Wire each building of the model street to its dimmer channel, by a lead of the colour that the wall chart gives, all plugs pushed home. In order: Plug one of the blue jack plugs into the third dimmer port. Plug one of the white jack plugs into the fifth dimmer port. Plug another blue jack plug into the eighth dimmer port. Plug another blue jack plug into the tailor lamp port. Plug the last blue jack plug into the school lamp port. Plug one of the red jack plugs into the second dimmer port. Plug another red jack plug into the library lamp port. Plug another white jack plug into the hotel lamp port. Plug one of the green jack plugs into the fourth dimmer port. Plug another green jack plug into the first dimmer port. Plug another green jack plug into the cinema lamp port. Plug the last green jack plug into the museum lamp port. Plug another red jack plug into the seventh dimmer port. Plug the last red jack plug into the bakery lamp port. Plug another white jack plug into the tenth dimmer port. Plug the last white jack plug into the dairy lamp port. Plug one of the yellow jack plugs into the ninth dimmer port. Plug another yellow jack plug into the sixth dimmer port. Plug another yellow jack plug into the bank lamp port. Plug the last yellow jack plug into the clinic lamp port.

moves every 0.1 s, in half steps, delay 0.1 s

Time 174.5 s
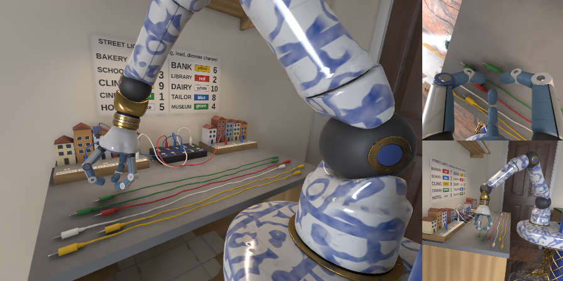C514 R440560360477596483578529556028t500478633i519511633m481511633e504450329

R482530497500486502500
R489528496500490500500
R492524499500494500500
R496520499
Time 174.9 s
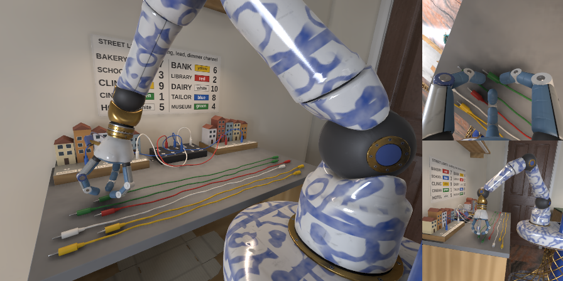C514 R437566359478596481571529564028t500478633i519511633m481511633e499455331

R498516498
R500510498
hold
hold
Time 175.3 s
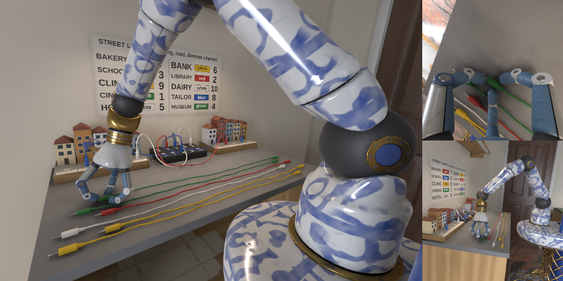C514 R436569359478596480571529564028t500478633i519510632m481511632e497457331

hold
hold
Ri500501501m500501501
hold
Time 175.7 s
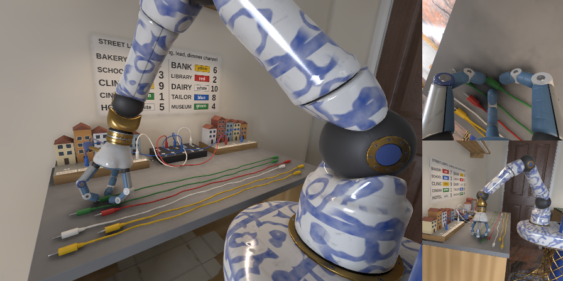C514 R436569359479596480571529564028t500478633i519510632m481511632e497457331

Rm499501502
Rt500504500i497499501m503499501
Rt500505500i496498501m504498501
R498504500500502502500t500505500i496498500
Rt500499500i495498500m504498500
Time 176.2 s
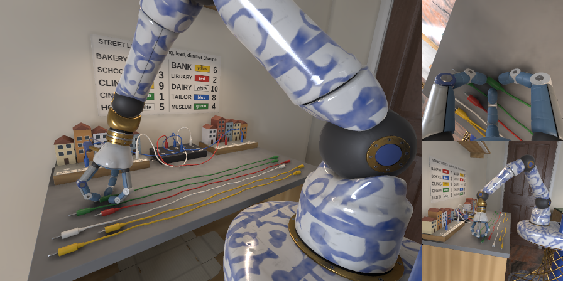C514 R436569359478596480571529564021t500482632i516509633m483509632e497457331

Ri496498500m504498500
Ri496498500m504498500
R500502500i496498500m504498500
Rt500501500i499500500m501500500
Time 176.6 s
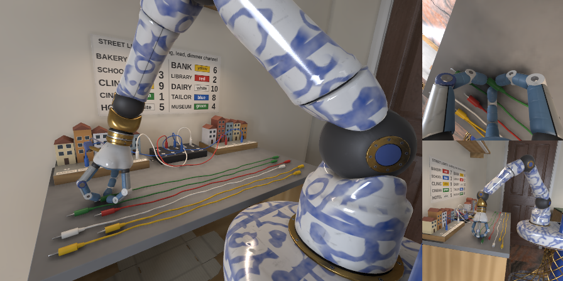C514 R436569359478596481571530564017t500480632i512507632m487507632e497457331

R500500500t500508496i491495493m509496494
R500494500t500515492i483491486m517491487
R500484500t500517489i480489481m521489482
R506474503t500514491i480490483
